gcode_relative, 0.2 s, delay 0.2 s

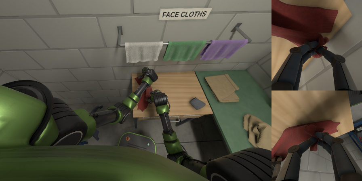R 458 -14 891, 9 32 -94, -96 26 0, 0, tips 0 -8 145, 12 4 146, -12 5 146. L 697 61 892, 40 1 -92, 67 68 30, 0, tips 0 7 145, 12 -6 147, -12 -5 147. Base. Head 14 60. Camera 98 16 1637, 48 12 -87, 24 -97 0

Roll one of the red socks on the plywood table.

T1 G91 G1 X-2.4 Y9.8 Z-11.0 A-1.3 B0.5 C0.4 S0.0
T2 G91 G1 X-2.6 Y9.2 Z-11.2 A-1.3 B3.4 C-0.4 S0.2
